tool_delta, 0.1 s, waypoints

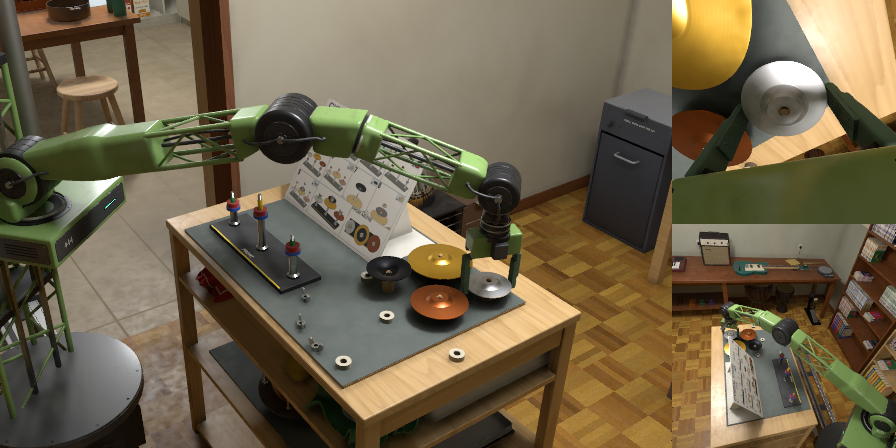R 345 1000 1460, 0 100 0, 98 0 21, 100. Base. Camera 1805, 0 50 87, 100 0 0

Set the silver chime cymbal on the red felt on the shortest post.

R500499479500499501492 B500500500
